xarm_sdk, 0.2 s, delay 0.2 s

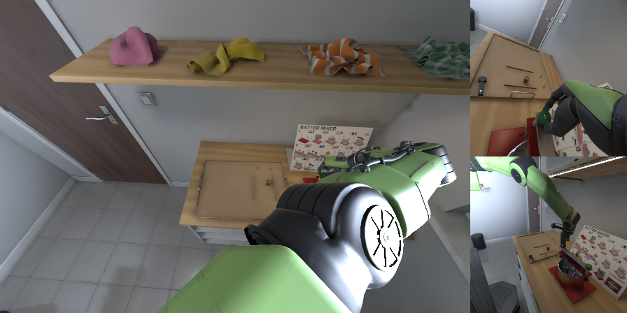R 122 -658 194, 0 1 -100, 98 21 0, 8, tips 7 31 124, 23 64 126, 6 45 69, -10 41 61. Base. Head -41 53. Camera 107 -49 875, 46 -40 -80, -65 -76 0
arm.set_servo_cartesian([122.2, -658.0, 194.1, -179.8, -0.5, 102.2])
arm.set_gripper_position(74)
arm.move_thumb(7.0, 30.7, 124.5)
arm.move_index(23.1, 63.6, 125.7)
arm.move_middle(6.1, 44.6, 68.9)
arm.move_ring(-9.9, 41.0, 61.2)
base.move(0.0, 0.0, 0.0)
head.move(-40.8, 52.7)

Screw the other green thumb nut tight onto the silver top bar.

arm.set_servo_cartesian([121.4, -657.9, 193.8, -179.8, -0.5, 102.2])
arm.set_gripper_position(0)
arm.move_thumb(20.4, 44.8, 119.4)
arm.move_index(18.3, 48.9, 119.8)
arm.move_middle(6.1, 44.6, 68.1)
arm.move_ring(-9.9, 41.0, 61.3)
